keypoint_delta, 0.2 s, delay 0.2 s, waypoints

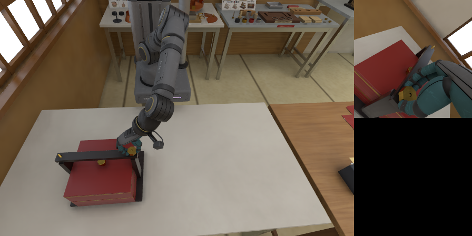R -136 539 298, 1 100 -1, -99 1 -12, 21, tips 13 20 104, 21 53 105, 6 55 105. Base. Camera 754, 3 77 64, 100 -4 0

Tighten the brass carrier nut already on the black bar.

R505501501478500481515499521t501514496i499493498m499489496 B500501500
